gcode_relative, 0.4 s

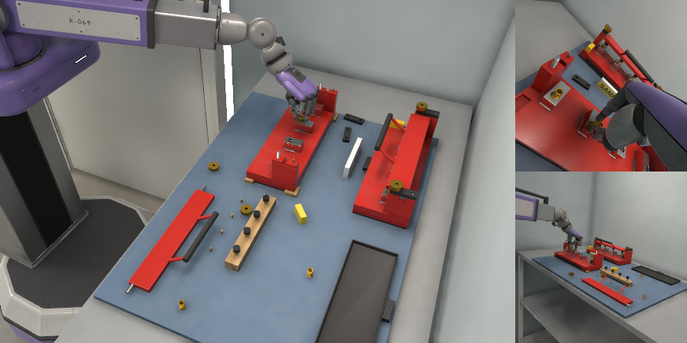R 686 283 86, 1 -9 -100, 100 5 1, 0, tips 15 39 122, 16 61 122, 7 33 77, -8 29 69, -17 31 61. Base. Camera 1029 -627 820, -33 64 -69, 89 46 0

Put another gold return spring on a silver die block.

G91 G1 X-0.1 Y4.0 Z-3.3 A-10.0 B-0.5 C0.0 S0.0
